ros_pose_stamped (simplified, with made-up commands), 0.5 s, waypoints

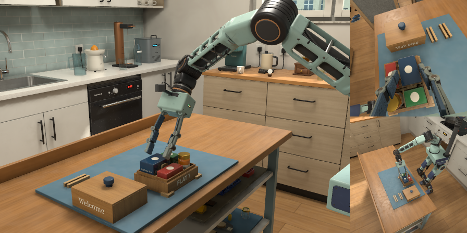R 561 279 109, -8 59 -80, 99 13 0, 56. Base. Camera -183 973 497, 67 -69 -27, -72 -70 -1
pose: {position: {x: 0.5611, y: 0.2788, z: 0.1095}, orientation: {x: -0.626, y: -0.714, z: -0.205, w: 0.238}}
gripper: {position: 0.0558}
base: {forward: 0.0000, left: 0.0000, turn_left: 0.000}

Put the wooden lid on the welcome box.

pose: {position: {x: 0.5542, y: 0.3655, z: 0.1359}, orientation: {x: -0.638, y: -0.682, z: -0.243, w: 0.262}}
gripper: {position: 0.0495}
base: {forward: 0.0000, left: 0.0001, turn_left: 0.000}
